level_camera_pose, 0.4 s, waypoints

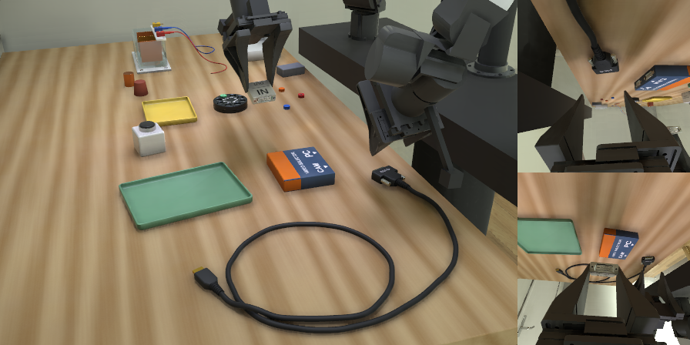R -8 336 917, 20 85 -49, 94 -2 34, 39. L 202 408 823, -25 67 69, -92 5 -39, 60. Camera 1230, -1 48 88, 100 2 0
R498584479520585451594498534039 L551602456475567569408505461060

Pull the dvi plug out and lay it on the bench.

R487588468510576436599500515030 L553588448475567570408507461060
